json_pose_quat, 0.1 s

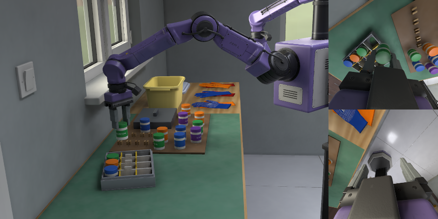R 512 -151 241, 0 0 -100, 0 -100 0, 94. L 364 713 149, 0 -1 -100, 18 -98 1, 42. Base. Camera -914 1364 604, 80 -53 -28, -56 -83 -5
{"right": {"position": [0.512, -0.151, 0.241], "rotation": [0.000, -1.000, 0.000, 0.000], "gripper": 0.094}, "left": {"position": [0.364, 0.713, 0.149], "rotation": [0.004, 0.996, 0.089, -0.002], "gripper": 0.042}, "base": [0.000, 0.000, 0.000]}

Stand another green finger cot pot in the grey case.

{"right": {"position": [0.513, -0.151, 0.241]}, "left": {"position": [0.347, 0.758, 0.136], "rotation": [-0.001, 0.996, 0.089, -0.002], "gripper": 0.032}}
